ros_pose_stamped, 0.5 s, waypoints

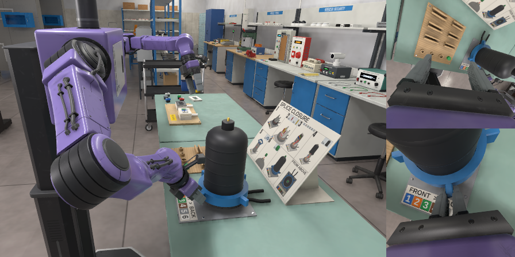R 371 -165 53, 53 30 -79, 49 -87 0, 14. L 414 272 305, 22 -35 -91, 25 -88 39, 80. Base. Camera 250 -860 583, 13 92 -38, 99 -13 2
right_pose: {position: {x: 0.3712, y: -0.1650, z: 0.0528}, orientation: {x: -0.915, y: -0.242, z: -0.312, w: 0.080}}
right_gripper: {position: 0.0139}
left_pose: {position: {x: 0.4144, y: 0.2721, z: 0.3051}, orientation: {x: 0.967, y: 0.145, z: 0.085, w: 0.191}}
left_gripper: {position: 0.0798}
base: {forward: 0.0000, left: 0.0000, turn_left: 0.000}

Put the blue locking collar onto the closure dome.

right_pose: {position: {x: 0.3617, y: -0.0880, z: 0.0506}, orientation: {x: -0.940, y: 0.114, z: -0.319, w: -0.036}}
right_gripper: {position: 0.0000}
left_pose: {position: {x: 0.4154, y: 0.2716, z: 0.3048}, orientation: {x: 0.967, y: 0.145, z: 0.084, w: 0.191}}
